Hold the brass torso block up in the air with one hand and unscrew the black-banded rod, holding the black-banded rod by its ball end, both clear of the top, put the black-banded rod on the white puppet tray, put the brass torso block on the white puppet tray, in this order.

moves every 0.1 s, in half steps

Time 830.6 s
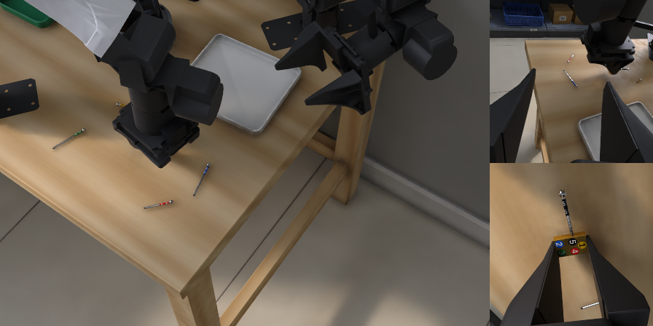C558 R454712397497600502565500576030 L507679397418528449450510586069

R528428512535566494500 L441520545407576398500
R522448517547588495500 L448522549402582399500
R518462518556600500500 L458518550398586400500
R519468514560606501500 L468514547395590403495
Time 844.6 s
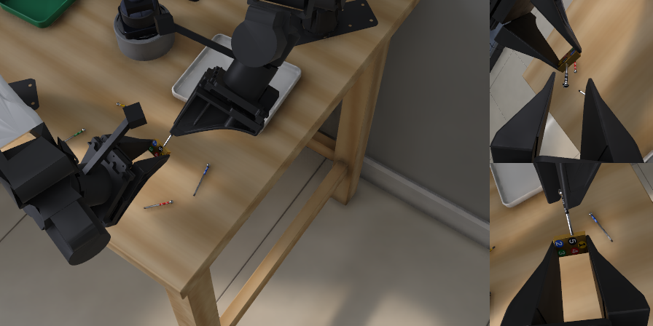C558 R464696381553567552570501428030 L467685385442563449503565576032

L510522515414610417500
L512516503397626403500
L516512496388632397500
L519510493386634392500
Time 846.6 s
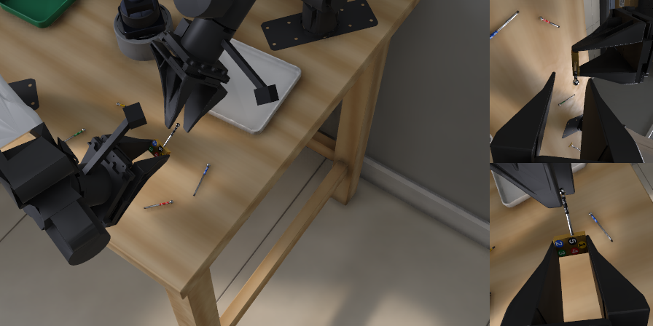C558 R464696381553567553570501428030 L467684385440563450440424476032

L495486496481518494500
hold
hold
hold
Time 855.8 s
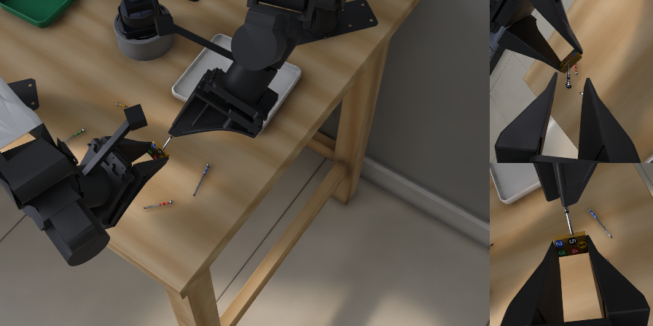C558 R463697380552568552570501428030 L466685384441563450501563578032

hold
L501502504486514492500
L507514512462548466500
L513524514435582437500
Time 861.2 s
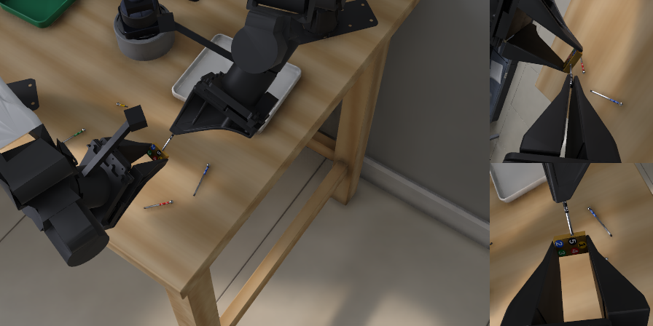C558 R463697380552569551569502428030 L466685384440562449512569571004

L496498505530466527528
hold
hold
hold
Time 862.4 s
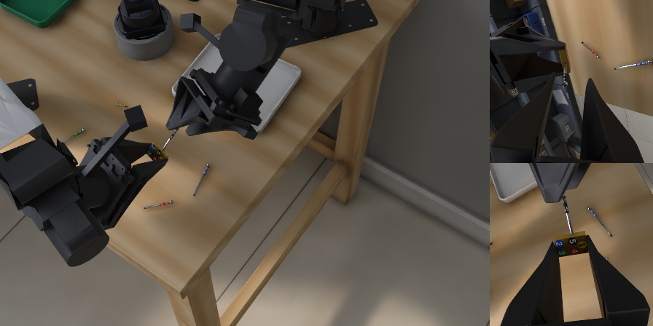C558 R463697380552569551569502428030 L467686384441564451571570507032

L519500485378634390500
L519486478374630388500
L515480475372628390500
L510476474369628391500
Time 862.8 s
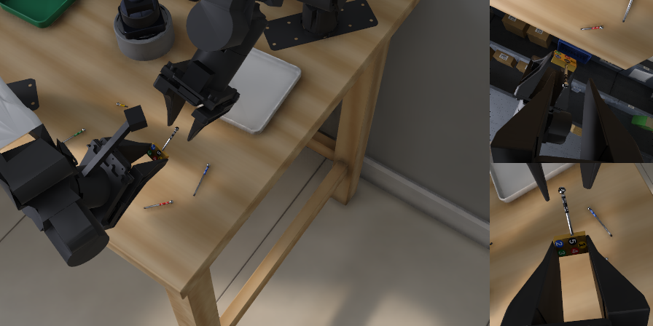C558 R463697380552569551569502428030 L467686383441564450575519437032

L505472474369628393500
L501464475366628394500
L497464480366628394500
L496470486366626394500
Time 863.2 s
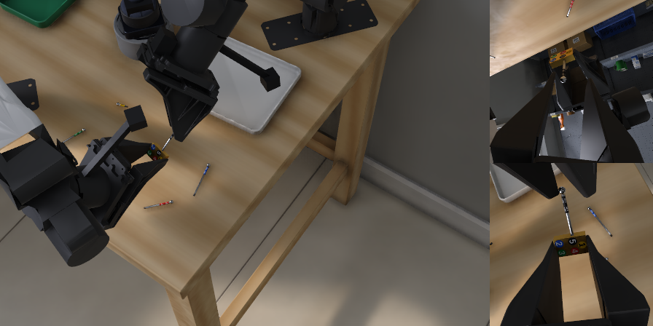C558 R463697380552569551569502428030 L466683382440562449524453415032

L492474493367626393500
L487474496366628394500
L487478500377618406500
L496488501401598425500
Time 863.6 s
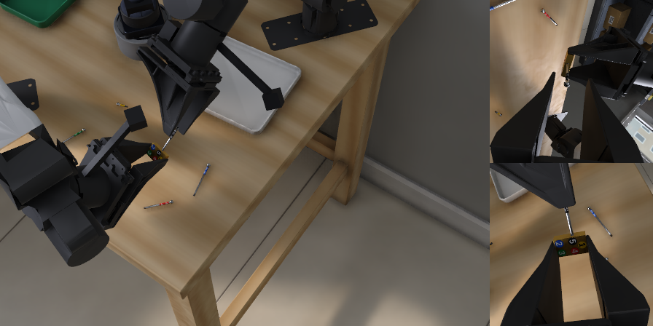C558 R463697380552569551569502428030 L466684383440562450457422454032

L499492502426572445500
L498492499
hold
hold
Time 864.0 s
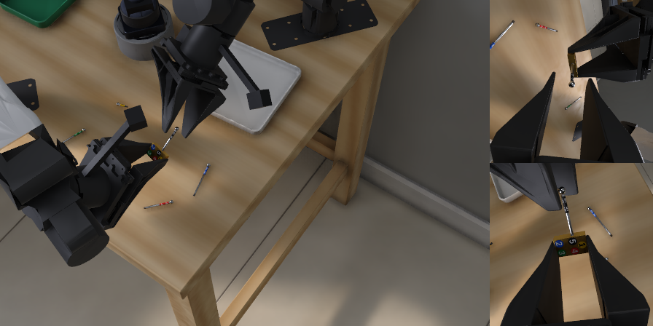C558 R463697380552569551569502428030 L466684384441563450435426483032

hold
L498490499491508502468
L500492500
hold
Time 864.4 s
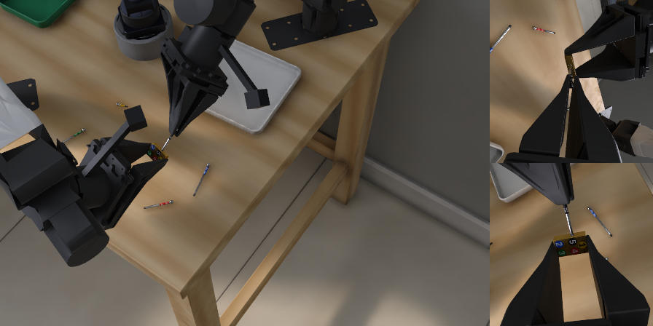C558 R463697380552569551570502428030 L466684383440563450434426486004

hold
L498490501495504503500
hold
L501498504513486514500
L505514510543456531500
L508522515576424553500
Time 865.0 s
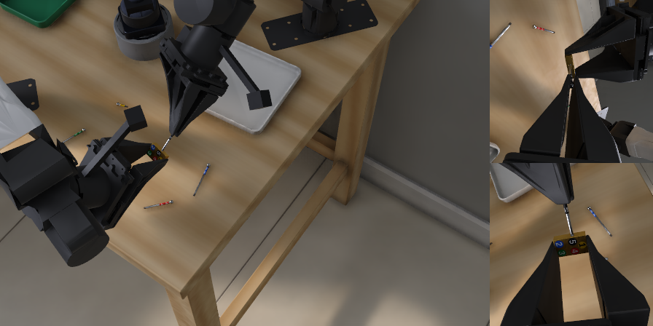C558 R463697380552569551570502428030 L466684383440562450439424479004

L510524515604398572500
L508522517621382585500
L503520520631374592500
L498516522634370597500
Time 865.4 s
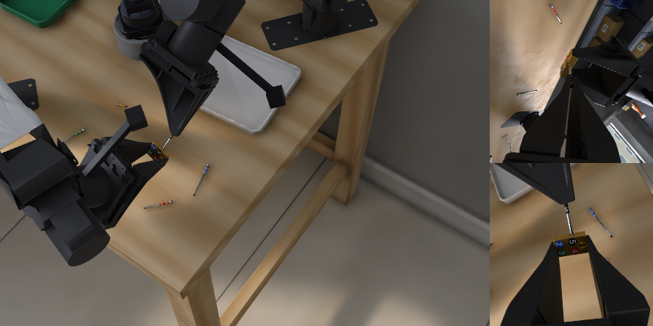C558 R463697380552568552569502428030 L466685383440563450488432428004

L494510521635368602500
L490504520636368604500
L489500518636370606500
L483496514635370608500
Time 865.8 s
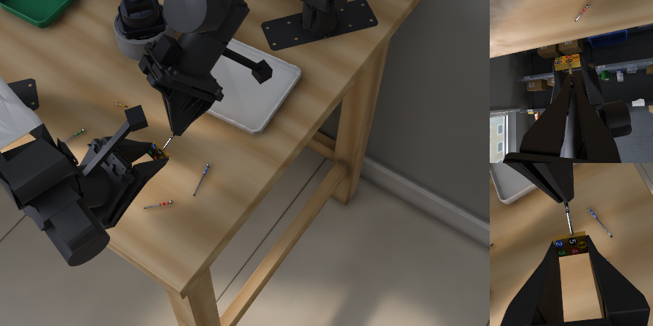C558 R463697380552568552569502428030 L466685383440563450554486417004

L481496509631372609500
L479494502629374608500
L480490498627374608500
L481484494624376609500
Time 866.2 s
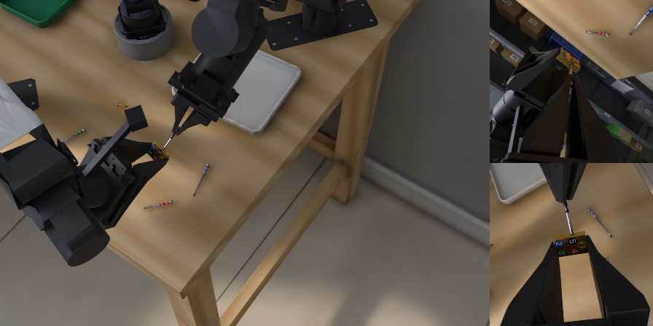C558 R463697380552568552569502428030 L467686383441563450580551469004

L484474491621376612500
L486470490617376613500
L491472489612378610500
L492476491602386600500
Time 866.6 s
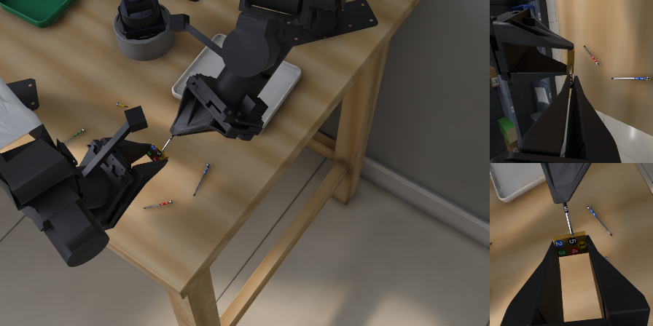C558 R463697380551569551569502428030 L466686383440563450548578541004

L493482494588400584500
L495488496568420566500
L496494501547444545500
L497496503527464529528
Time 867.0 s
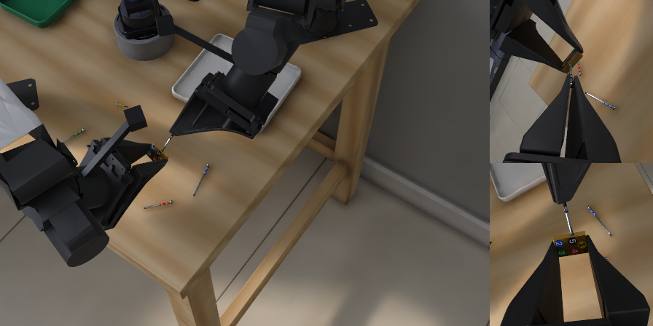C558 R463697380551569551570501428030 L466685384440563450506566575004

hold
hold
hold
L502498501484512489500
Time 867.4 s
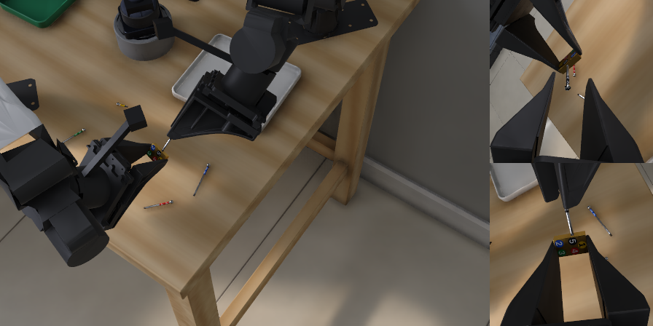C558 R463697380551569551570501428030 L466686384441563450499562578032

L508510509461548464500
L513520512433582437500
L514522508410608416500
L515518500397622403500
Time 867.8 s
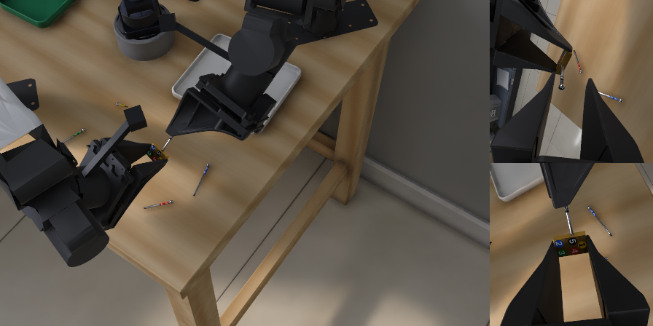C558 R463697380551569551570501428030 L467687384441564450534575557032

L518514495388630397500
L519512491384632391500
L521508485380634388500
L517498484379632388500
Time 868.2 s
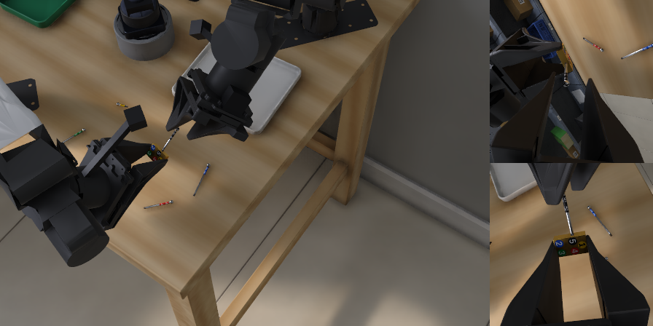C558 R463697380551569551570501428030 L467687383441564450578562487032

L516486480376630389500
L515478477372630390500
L511476476369628391500
L507470477367628393500
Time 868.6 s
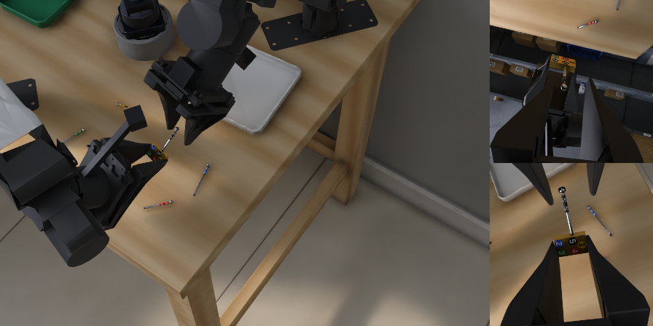C558 R463697380551569551570501428030 L467686382441564450566502425032

L502460480366628394500
L498460485366628394500
L495468490367626393500
L492474493367628393500
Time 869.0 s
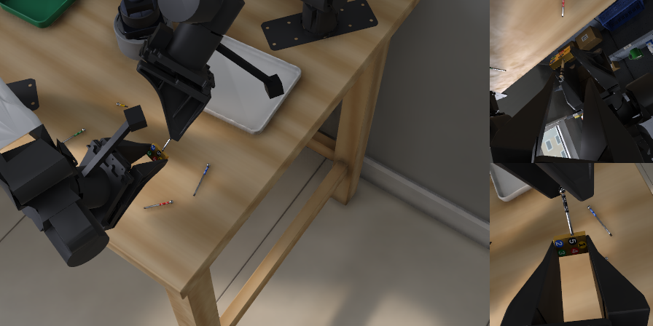C558 R463697380551569551570501428030 L466683382440562449507440420032

L488476499365628392500
L489482501378618404500
L497490503400598423500
L501492504426574445500
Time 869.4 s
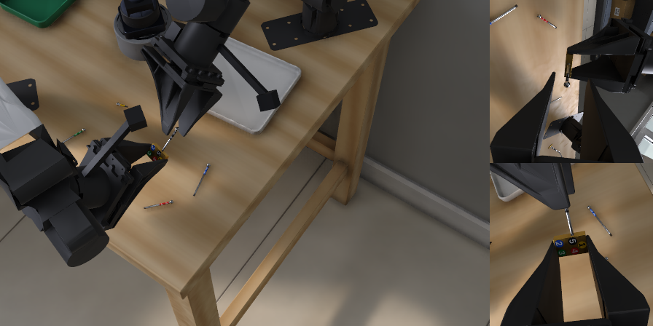C558 R463697380551569551570501428030 L466684383440563450447422466032

L499490502449548467500
L498488499
hold
hold
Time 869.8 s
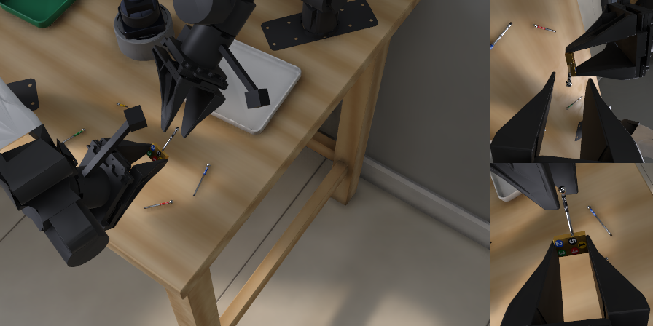C558 R463697380551569551570501428030 L466684384440563450434426486032

L498488499491508502468
L500492500
hold
hold
L499498504511486512500
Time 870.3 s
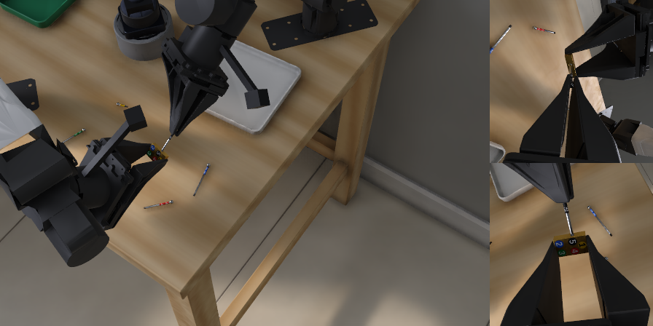C558 R463697380551569551570501428030 L466684383440562450434426487004

L503512511543456531500
L506520516576424553500
L510522517604398572500
L510522517621384585500
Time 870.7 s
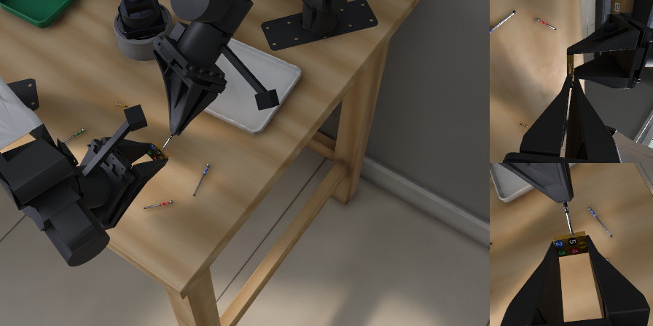C558 R463697380552568551570501428030 L466684384440562450452422461004

L505518518630376592500
L500516521632372597500
L494512521635370602500
L490508520636370604500
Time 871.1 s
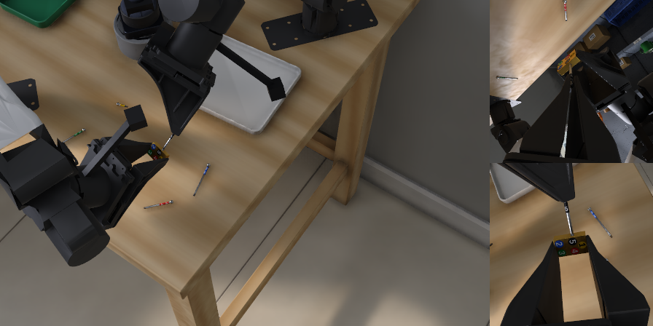C558 R463697380552568552570502428030 L466685383440562450514447416004

L485502516636370604500
L482498511636372606500
L479498506633372607500
L481496501631372609500
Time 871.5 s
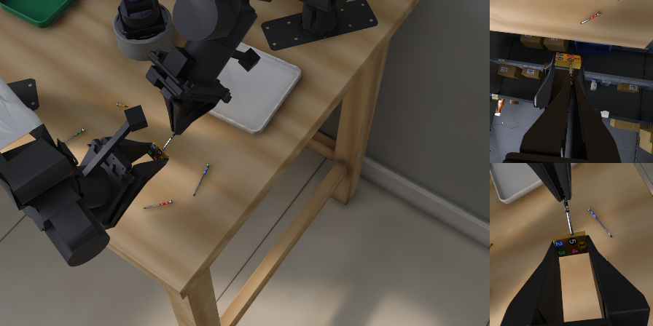C558 R463697380552568552569502428030 L467686383440562450570512430004

L480494496628374610500
L483486493626374612500
L484478491621374612500
L489474488617376613500
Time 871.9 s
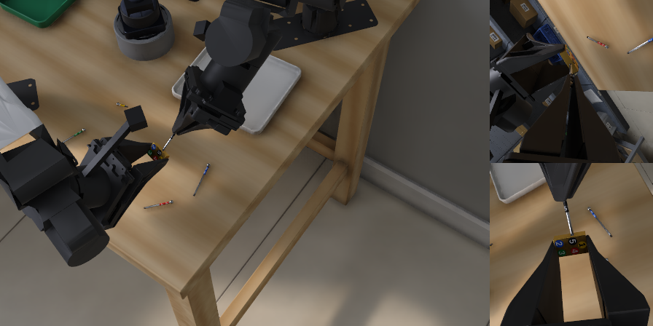C558 R463697380552568551569502428030 L467686383440563450574567496004

L491474487614378610500
L495478490602386600500
L493484496590400584500
L492492500568420566500
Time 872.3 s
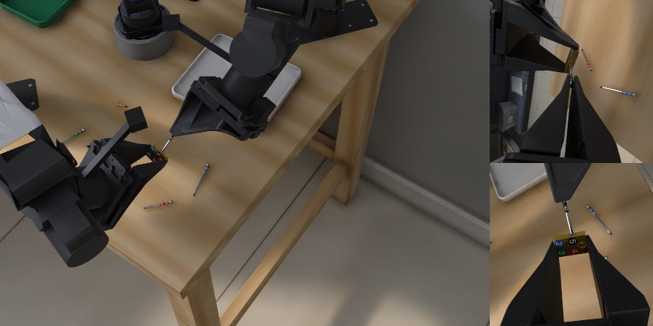C558 R463698380551569551569502428030 L466686383440562450528575560004

L493498502547444545500
L494500505530464527528
hold
hold
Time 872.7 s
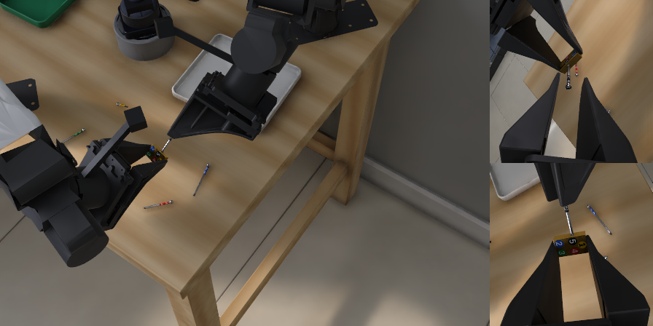C558 R463698380551569551570502428030 L465686384440562450502564577032

hold
L505504504486512490500
L512516510461546464500
L517522513433580437500
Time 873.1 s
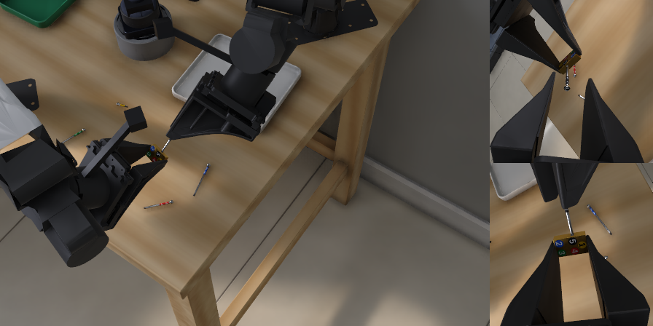C558 R463698380551569551570502428030 L466686384440562450503564576032

L515524513411606414500
L514516502397622401500
L514510496387632394500
L519508491382634391500
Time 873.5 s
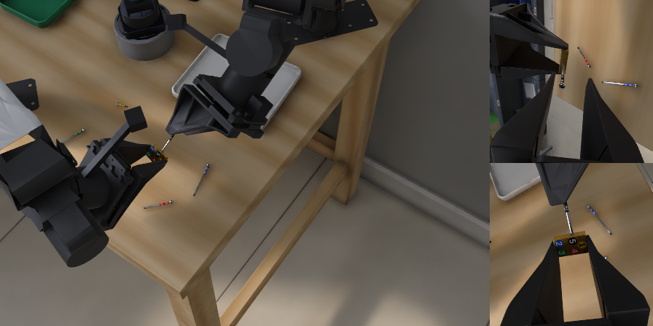C558 R463698380551569551570502428030 L467687384441563450554577534032

L520508487380634388500
L521500485379632388500
L520488481376630389500
L515480477374628390500
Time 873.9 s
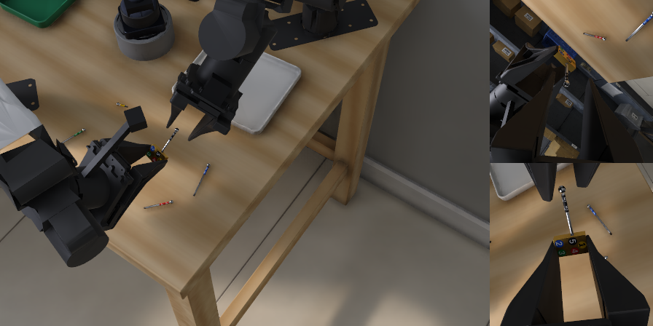C558 R463698380551569551570502428030 L467686383441563450581543459032

L511476476372628390500
L505470476369626393500
L500460477364628394500
L497458480364628394500
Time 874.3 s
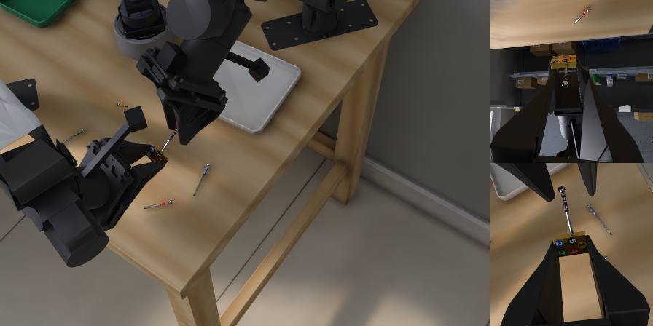C558 R463698380551569551570502428030 L466685382441563450548477415032

L496466486364626394500
L492472491367626393500
L488474497367628393500
L492478500378618404500
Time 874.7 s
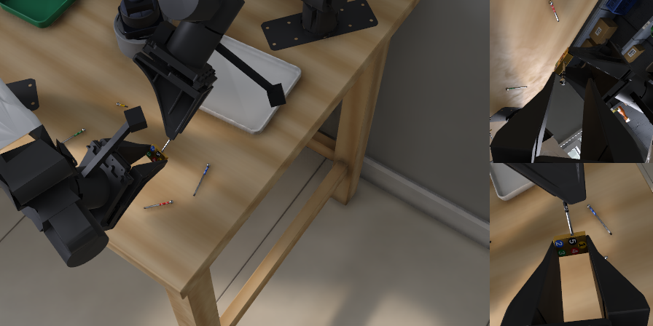C558 R463698380551569551570502428030 L466684382440562449480427434032

L499486502400600423500
L504492501424574445500
hold
hold
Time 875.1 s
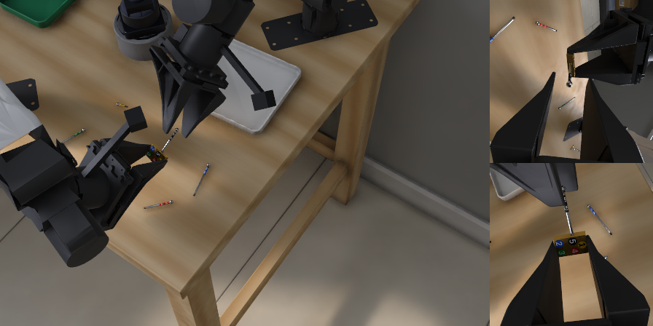C558 R463698380551569551570502428030 L467684383441563450438424478032

hold
L494484498486512498500
hold
hold
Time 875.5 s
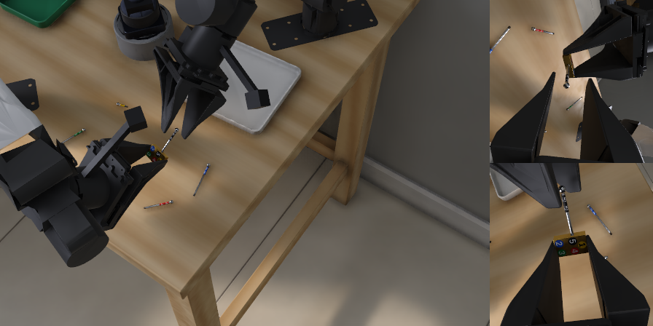C558 R463698380551569551570502428030 L466684383440562450434426487032

L499498504495502503488
L498504506495500503468
L498506506497498503500
hold
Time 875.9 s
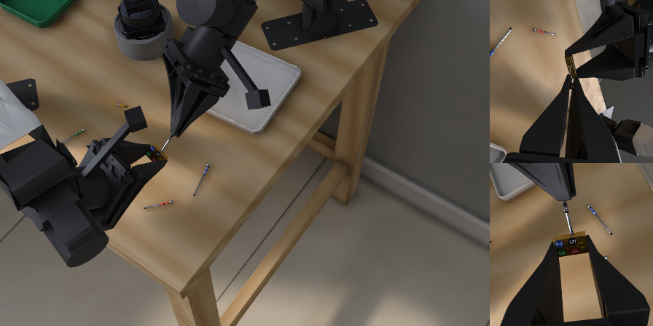C558 R463698380551569551570502428030 L466684383440562450434426488004

hold
L499502504503494505500
L504512507531468523500
L509522511562438543500
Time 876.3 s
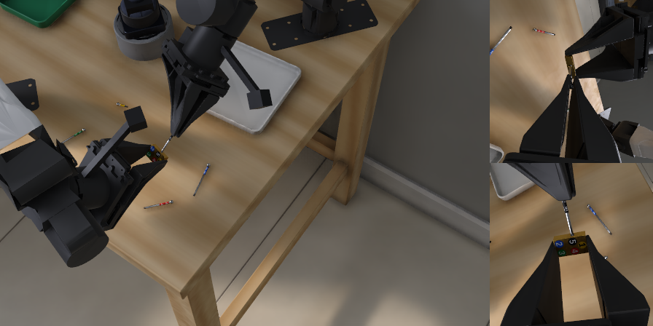C558 R463698380551569551570501428030 L466684383440562449437424483004

L511526514591412566500
L508526515614394581500
L505522518626382591500
L500520521632376597500
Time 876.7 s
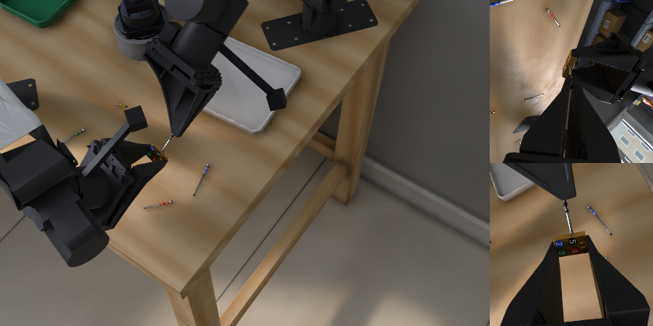C558 R463698380551569551570501428030 L467685383440562450480427435004

L493514523635372602500
L487508523636372604500
L484504520636372604500
L480498517636372606500
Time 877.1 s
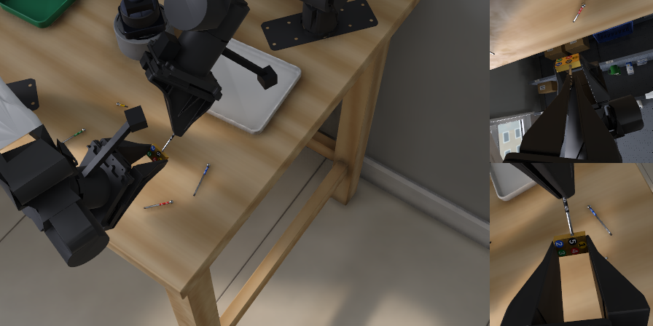C558 R463698380551569551570501428030 L467686383440562450547476415004

L478496510633374607500
L477496506630374611500
L477492500628376610500
L476488495628376612500
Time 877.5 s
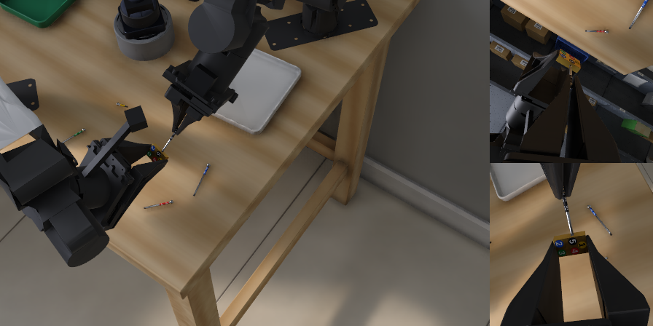C558 R463698380551569551570502428030 L467686383440562450580543458004

L478478491625376613500
L481472488621376614500
L486472485617376613500
L489474486612382608500
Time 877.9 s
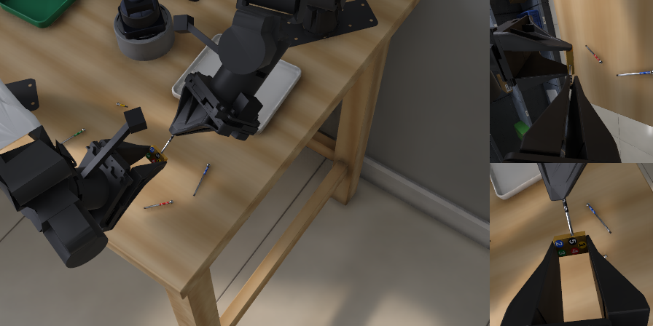C558 R463698380551570551569502428030 L466686383440562450554578532004

L493480490597392595500
L493486494582410578500
L492494498559432557500
L496498501539456536528
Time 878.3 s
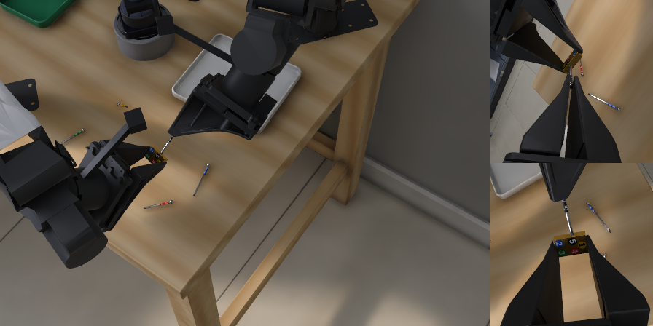C558 R463698380551570551569502428030 L465686383440562449508568573008

L495500503
hold
hold
L500496500496498501500
